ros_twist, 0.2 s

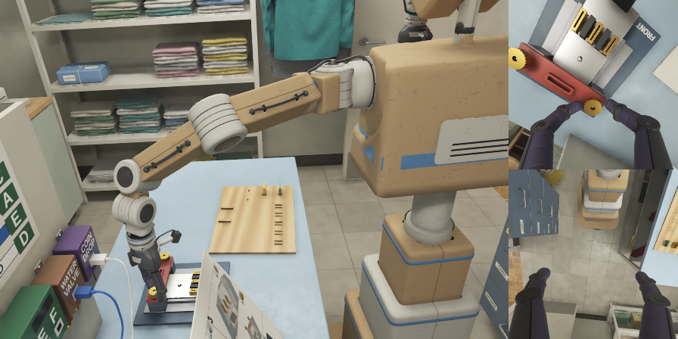R 343 -50 393, 0 0 -100, 0 100 0, 126, tips 0 -74 146, 0 74 147. L -124 730 76, 0 0 -100, -85 -53 0, 35, tips 0 26 146, 0 -25 147. Base. Camera -816 527 780, 86 -6 -50, -10 -99 -5

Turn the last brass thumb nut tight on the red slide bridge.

right_twist: {linear: {x: 0.000, y: 0.000, z: 0.000}, angular: {x: 0.00, y: 0.00, z: 0.00}}
right_gripper: {position: 0.126}
right_thumb: {thumb_x: 0.000, thumb_y: 0.000, thumb_z: 0.000}
right_index: {index_x: 0.000, index_y: 0.000, index_z: 0.000}
left_twist: {linear: {x: -0.002, y: 0.006, z: 0.001}, angular: {x: -0.01, y: 0.00, z: -0.05}}
left_gripper: {position: 0.024}
left_thumb: {thumb_x: 0.000, thumb_y: -0.015, thumb_z: 0.000}
left_index: {index_x: 0.000, index_y: 0.012, index_z: 0.000}
cmd_vel: {linear: {x: 0.000, y: 0.000}, angular: {z: 0.00}}
